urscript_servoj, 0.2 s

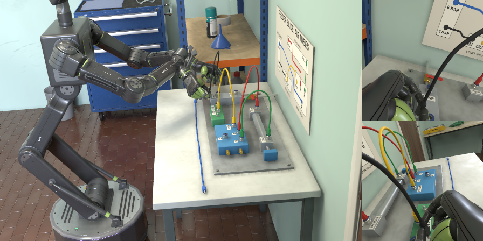R joints 60 10 -66 72 -4 -106 157, 650 -158 932, 76 -11 -64, -14 -99 1, 1, tips 18 35 106, 18 57 107, 7 46 63, -10 43 55, -22 42 50. L joints 48 11 -43 73 22 -45 83, 683 -3 928, 31 -72 -62, -92 -39 -1, 1, tips 18 -34 106, 19 -57 108, 6 -45 62, -10 -43 56, -22 -42 51. Torso joints 425. Base. Camera 575 -2080 1802, -3 89 -46, 100 0 -8
servoj([1.0402, 0.1776, -1.1572, 1.2502, -0.0666, -1.8570, 2.7337]) # right
rq_move(251) # right
set_thumb([0.018, 0.035, 0.106]) # right
set_index([0.018, 0.057, 0.107]) # right
set_middle([0.007, 0.046, 0.063]) # right
set_ring([-0.010, 0.043, 0.055]) # right
set_little([-0.022, 0.042, 0.050]) # right
servoj([0.8379, 0.2007, -0.7568, 1.2733, 0.3761, -0.7829, 1.4533]) # left
rq_move(252) # left
set_thumb([0.018, -0.034, 0.106]) # left
set_index([0.019, -0.057, 0.108]) # left
set_middle([0.006, -0.045, 0.062]) # left
set_ring([-0.010, -0.043, 0.056]) # left
set_little([-0.022, -0.042, 0.051]) # left
set_torso([0.425])
set_base([0.000, 0.000, 0.0000])

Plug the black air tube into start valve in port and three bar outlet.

servoj([1.0566, 0.1172, -1.2051, 1.1025, -0.1425, -1.7762, 2.7678]) # right
rq_move(255) # right
set_thumb([0.019, 0.051, 0.098]) # right
set_index([0.022, 0.040, 0.095]) # right
set_middle([0.007, 0.045, 0.062]) # right
set_little([-0.021, 0.041, 0.051]) # right
servoj([0.8249, 0.1443, -0.7444, 1.2231, 0.2934, -0.7096, 1.4879]) # left
rq_move(255) # left
set_thumb([0.019, -0.051, 0.098]) # left
set_index([0.023, -0.039, 0.093]) # left
set_little([-0.021, -0.041, 0.051]) # left
set_base([0.000, 0.000, -0.0002])
